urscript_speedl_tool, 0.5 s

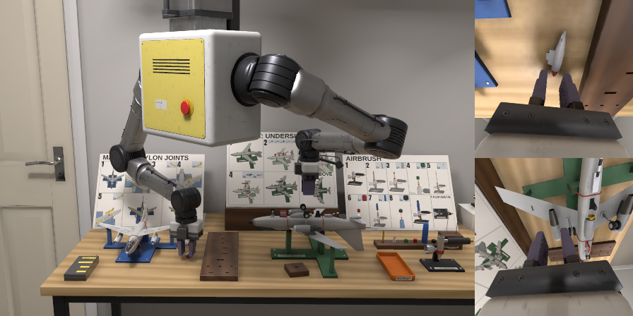R 241 439 1522, 0 100 0, -1 0 -100, 25. L -161 611 1407, 0 100 0, 98 0 -22, 24. Base. Camera 643, 0 21 98, 100 0 0

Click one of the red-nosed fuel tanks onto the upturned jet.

speedl(in_tool([0.000, 0.000, 0.000, 0.00, 0.00, 0.00]), a=5) # right
rq_move(186) # right
speedl(in_tool([0.000, 0.001, 0.035, 0.00, 0.00, 0.00]), a=5) # left
rq_move(190) # left
set_base([0.000, 0.000, 0.000])
